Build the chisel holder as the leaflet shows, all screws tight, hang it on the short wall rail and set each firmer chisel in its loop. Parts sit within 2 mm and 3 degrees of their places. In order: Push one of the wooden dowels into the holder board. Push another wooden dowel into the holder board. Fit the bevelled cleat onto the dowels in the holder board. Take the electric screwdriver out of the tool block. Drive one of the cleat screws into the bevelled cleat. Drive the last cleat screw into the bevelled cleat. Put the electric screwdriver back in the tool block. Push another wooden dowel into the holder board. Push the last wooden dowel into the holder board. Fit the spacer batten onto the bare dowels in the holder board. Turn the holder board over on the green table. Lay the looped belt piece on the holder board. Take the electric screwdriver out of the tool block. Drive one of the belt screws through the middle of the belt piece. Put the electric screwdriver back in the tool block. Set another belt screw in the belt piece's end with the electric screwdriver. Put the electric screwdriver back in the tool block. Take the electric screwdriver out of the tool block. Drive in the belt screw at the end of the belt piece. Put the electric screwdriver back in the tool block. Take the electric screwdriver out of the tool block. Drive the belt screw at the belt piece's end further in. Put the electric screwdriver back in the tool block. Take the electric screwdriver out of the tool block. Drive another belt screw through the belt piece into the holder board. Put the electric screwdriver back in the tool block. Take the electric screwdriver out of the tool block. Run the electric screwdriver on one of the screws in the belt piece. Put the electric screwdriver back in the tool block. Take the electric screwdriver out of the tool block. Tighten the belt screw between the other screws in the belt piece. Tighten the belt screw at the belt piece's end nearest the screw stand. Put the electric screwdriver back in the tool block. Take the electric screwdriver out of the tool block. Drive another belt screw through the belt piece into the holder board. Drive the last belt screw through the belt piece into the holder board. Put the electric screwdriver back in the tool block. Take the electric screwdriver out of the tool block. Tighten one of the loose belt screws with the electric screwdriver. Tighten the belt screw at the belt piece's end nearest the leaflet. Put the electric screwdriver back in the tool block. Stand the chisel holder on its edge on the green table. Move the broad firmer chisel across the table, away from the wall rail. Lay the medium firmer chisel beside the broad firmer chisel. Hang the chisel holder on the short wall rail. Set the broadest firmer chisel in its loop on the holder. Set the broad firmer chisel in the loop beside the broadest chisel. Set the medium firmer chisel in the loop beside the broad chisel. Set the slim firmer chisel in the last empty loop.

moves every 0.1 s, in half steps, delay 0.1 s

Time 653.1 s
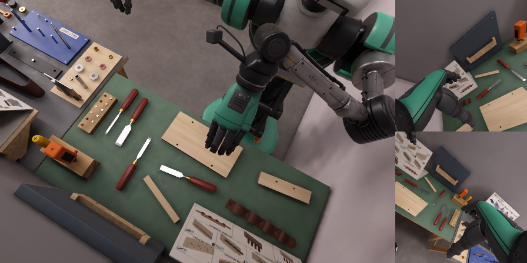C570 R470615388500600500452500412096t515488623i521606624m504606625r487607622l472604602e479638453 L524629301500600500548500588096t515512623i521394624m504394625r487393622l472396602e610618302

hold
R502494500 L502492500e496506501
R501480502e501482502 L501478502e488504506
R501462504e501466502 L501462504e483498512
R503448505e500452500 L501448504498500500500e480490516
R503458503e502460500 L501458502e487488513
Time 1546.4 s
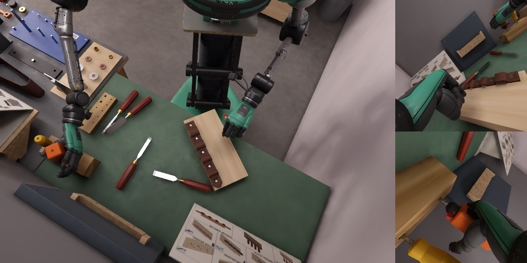C570 R396688288430511430571514431078t515500624i521593626m504593626r488594622l472595607e409635412 L538701320472586458549550572000t521456581i518452624m506456574r490460566l478461560e610685427

R500500500500502500500
hold
hold
hold
R515476514496508499500t500506500i500496500m500495500r500496500l500496502
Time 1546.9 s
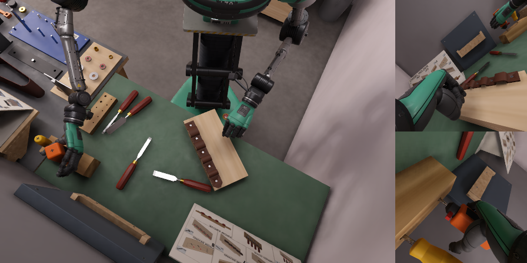C570 R397688289429510431570513430078t515500624i521593626m504593626r488594622l472595607e409635412 L538701320472586458549550572000t521456581i518452624m506456574r490460566l478461560e610685427

R529454525493518496500
R533448526491528496500i500496500m500495500r500496500l500496501
R530454521491532496500t500503500i500499500m500499500r500497500
R525464518492534492500t500510500i500496500m500498499
R518472512495530487500t500502500i500501500m500499500
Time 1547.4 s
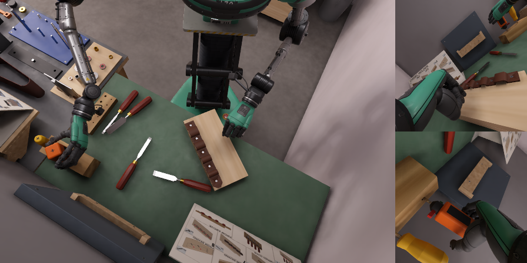C570 R402679294418509444557507418068t515506624i521589626m504588626r488589622l473590609e408632414 L538701321472586458549550572000t521456581i518452624m506456574r490460566l478461560e610685427

R511482507505520477500t500498500i500499500l500499501
R503488503514508468500
R498492500518502465500l500500501
R498492500518500465500
R498492500518500465500
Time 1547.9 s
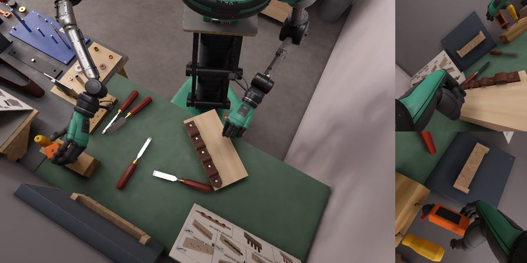C570 R404675296415530458545502411065t515507624i521588626m504587625r488588622l472589609e407630413 L538701321472586458549550572000t521456581i518452624m506456574r490460566l478461560e610685427

R498494500519500463500
R497494497517502463500
R497494497517502463500
R496494499519502463500
R496494499519500463500
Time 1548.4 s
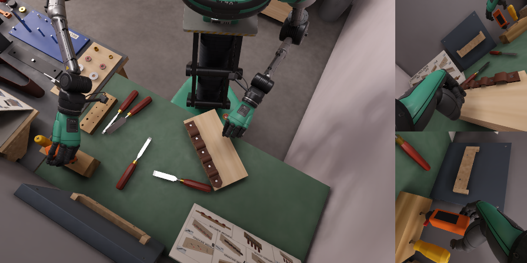C570 R404675296429562466545502411065t515507624i521588626m504587625r488588622l473588610e406626414 L538701321472586458549550572000t521456581i518452624m506456574r490460566l478461560e610685427

R498498500519500463500
R499500498519500463500
R499502498519502463500
R497502497517502463500
R497502497517502463500
